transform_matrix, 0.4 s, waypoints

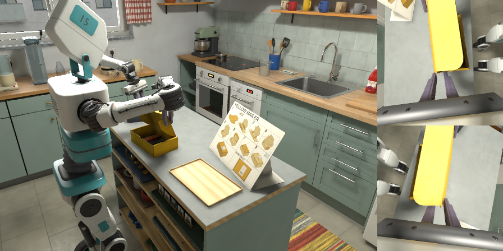R 453 -74 175, 16 27 -95, 97 12 20, 23. L 423 159 175, 22 -22 -95, -97 -13 -19, 22. Base. Camera -203 -1300 808, 49 76 -43, 84 -54 0
right matrix: -0.169 0.973 0.157 0.453 0.956 0.123 0.266 -0.074 0.239 0.195 -0.951 0.175; gripper: 0.023
left matrix: 0.080 -0.972 0.219 0.423 -0.968 -0.129 -0.217 0.159 0.239 -0.195 -0.951 0.175; gripper: 0.022
base: 0.000 0.000 0.000

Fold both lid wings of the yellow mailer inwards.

right matrix: -0.617 0.786 -0.029 0.425 0.727 0.584 0.360 -0.085 0.301 0.201 -0.932 0.140; gripper: 0.038
left matrix: -0.411 -0.909 0.064 0.392 -0.861 0.364 -0.357 0.161 0.301 -0.202 -0.932 0.140; gripper: 0.030
